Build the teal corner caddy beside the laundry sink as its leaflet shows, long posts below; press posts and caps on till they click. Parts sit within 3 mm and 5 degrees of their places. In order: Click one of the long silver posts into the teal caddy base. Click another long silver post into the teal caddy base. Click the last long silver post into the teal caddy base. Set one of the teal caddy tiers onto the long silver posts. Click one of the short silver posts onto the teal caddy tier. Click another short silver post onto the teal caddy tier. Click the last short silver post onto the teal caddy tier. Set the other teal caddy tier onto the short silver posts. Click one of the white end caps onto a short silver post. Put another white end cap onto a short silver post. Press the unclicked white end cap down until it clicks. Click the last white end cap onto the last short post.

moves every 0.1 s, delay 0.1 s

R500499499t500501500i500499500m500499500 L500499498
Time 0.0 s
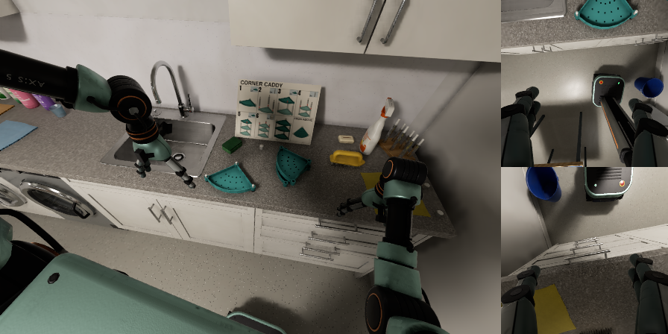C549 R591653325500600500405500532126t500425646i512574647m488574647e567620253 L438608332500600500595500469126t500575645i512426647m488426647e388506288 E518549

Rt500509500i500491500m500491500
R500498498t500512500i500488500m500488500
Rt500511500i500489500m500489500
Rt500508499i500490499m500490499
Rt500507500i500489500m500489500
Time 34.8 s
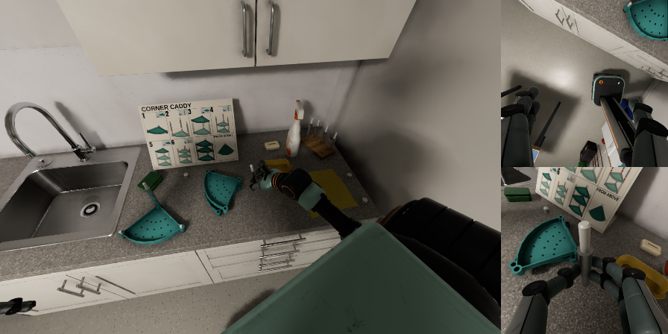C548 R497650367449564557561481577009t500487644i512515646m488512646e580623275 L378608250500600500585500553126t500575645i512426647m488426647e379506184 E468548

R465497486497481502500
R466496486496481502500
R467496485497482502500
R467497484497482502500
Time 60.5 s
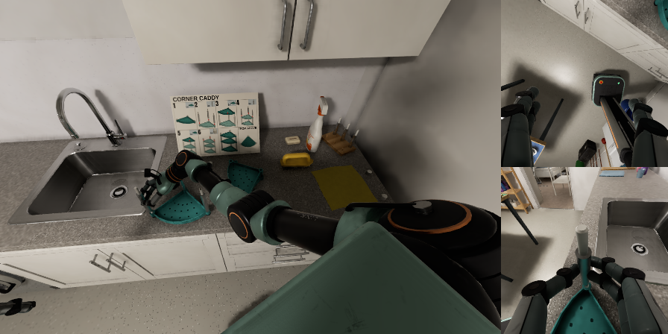C548 R400654346422558476471500596009t500486645i512513646m488511646e499604303 L378608250500600500585500553126t500575645i512426647m488426647e380506183 E468548

hold
hold
R502498499501500500500
R502499500502500498500
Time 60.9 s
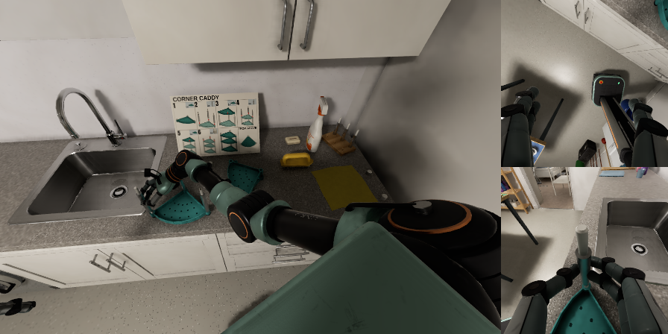C548 R400654346422558476471500596009t500486645i512513646m488511646e499604303 L378608250500600500585500553126t500575645i512426647m488426647e380506183 E468548

R502499500503500496500
R502501499
R502503499501500499500
R502504500
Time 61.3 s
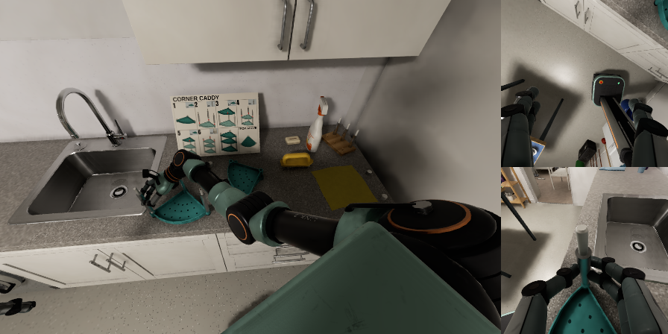C548 R400655346424561478471499596009t500486645i512513646m488511646e498604302 L378608250500600500585500553126t500575645i512426647m488426647e380506183 E468548

R502504500
R503504499
R502503499
R502504499i500480490m500479489
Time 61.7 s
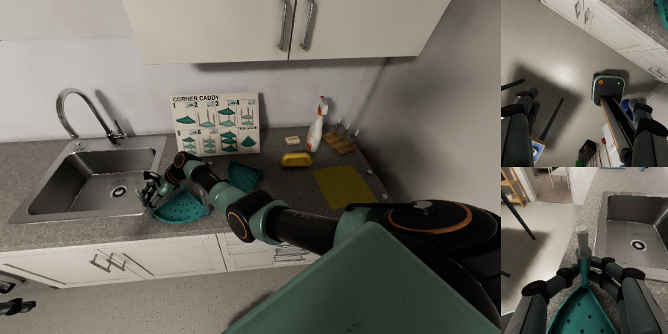C548 R400657346424562478471498596009t500486645i512513646m488511646e498604302 L378608250500600500585500553126t500575645i512426647m488426647e380506183 E468548

R502504500
R502504499
R503506499
R503508499
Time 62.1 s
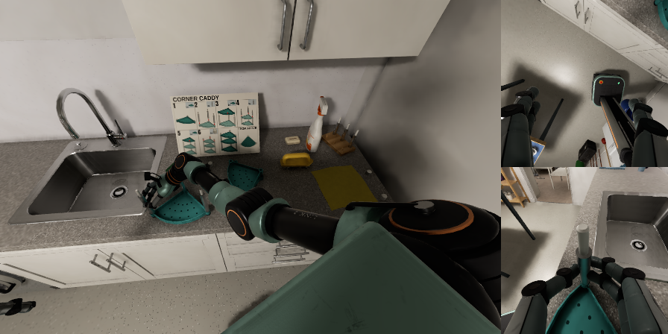C548 R399658347424561478471498596009t500486645i512513645m488510646e497603304 L378608250500600500585500553126t500575645i512426647m488426647e379506184 E468548

R502510499
R502512499
R503514498
R500500501500500500500t500526486i500481492m500481491
